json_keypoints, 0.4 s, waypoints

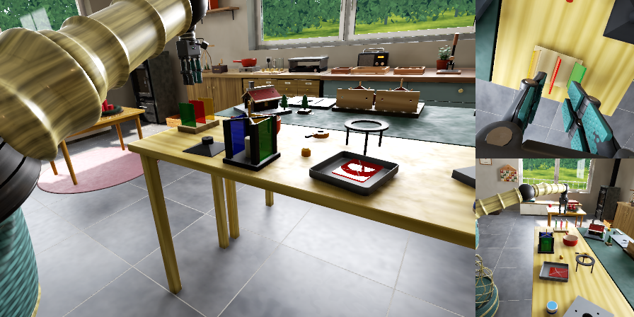R 971 54 205, 0 -1 -100, -97 23 0, 36. Camera -37 -575 334, 84 38 -38, 38 -92 -7
{"arm": {"points": [970.9, 55.2, 325.3, 998.1, 47.8, 205.3, 943.5, 60.5, 205.2]}}

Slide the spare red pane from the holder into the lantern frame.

{"arm": {"points": [971.7, 56.2, 315.3, 999.9, 49.0, 195.5, 945.4, 61.8, 195.0]}}
